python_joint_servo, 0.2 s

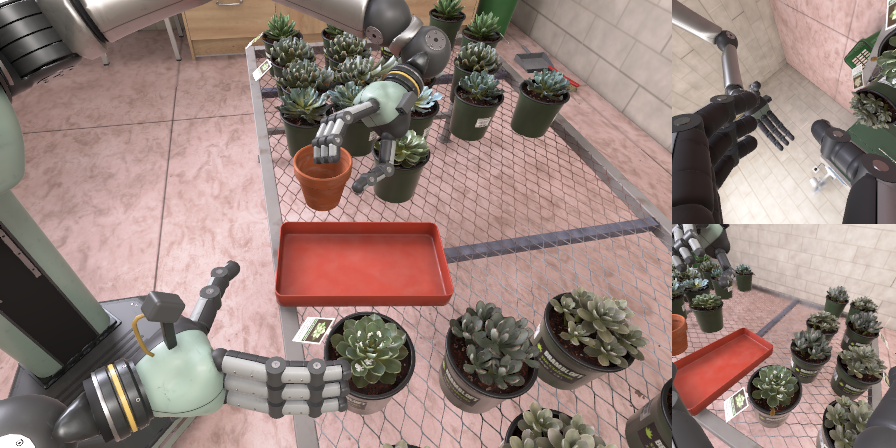R joints 57 18 -38 88 -50 -2 136, 668 116 424, 33 93 -18, 94 -30 19, 126, tips 0 -100 127, 23 99 130, 0 99 130, -23 99 130. L joints 122 58 -137 67 -17 88 22, 596 348 430, -4 -92 -39, 66 27 -70, 49, tips 0 35 145, 23 -32 146, 0 -32 146, -23 -32 146. Torso joints 615. Camera 816 -37 801, -35 57 -74, 84 55 3
right.servo_j([0.997, 0.320, -0.671, 1.534, -0.871, -0.043, 2.378])
right.gripper.move(0.126)
right.move_thumb(0.000, -0.100, 0.127)
right.move_index(0.023, 0.099, 0.130)
right.move_middle(0.000, 0.099, 0.130)
right.move_ring(-0.023, 0.099, 0.130)
left.servo_j([2.128, 1.018, -2.393, 1.164, -0.301, 1.542, 0.380])
left.gripper.move(0.049)
left.move_thumb(0.000, 0.035, 0.145)
left.move_index(0.023, -0.032, 0.146)
left.move_middle(0.000, -0.032, 0.146)
left.move_ring(-0.023, -0.032, 0.146)
torso.move(0.615)

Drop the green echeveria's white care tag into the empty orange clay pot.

right.servo_j([1.007, 0.324, -0.684, 1.534, -0.861, -0.039, 2.387])
right.move_thumb(0.000, -0.101, 0.127)
right.move_index(0.023, 0.100, 0.130)
right.move_middle(0.000, 0.100, 0.130)
right.move_ring(-0.023, 0.100, 0.130)
left.servo_j([2.133, 1.023, -2.406, 1.169, -0.223, 1.543, 0.450])
left.move_thumb(0.000, 0.034, 0.145)
left.move_index(0.023, -0.032, 0.147)
left.move_middle(0.000, -0.032, 0.147)
left.move_ring(-0.023, -0.032, 0.147)
torso.move(0.607)
